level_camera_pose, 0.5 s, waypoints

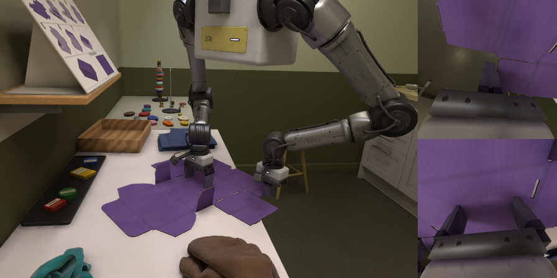R -20 492 970, 0 100 0, -71 0 71, 90. L 222 492 879, 0 100 0, -68 0 74, 0. Base. Camera 507, 1 33 94, 100 -4 0
R495623492500600500429500571090 L555623470500600500432500574000 B500500500

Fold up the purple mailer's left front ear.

R495625493500600500429500571090 L554624471500600501432499574000 B500500501
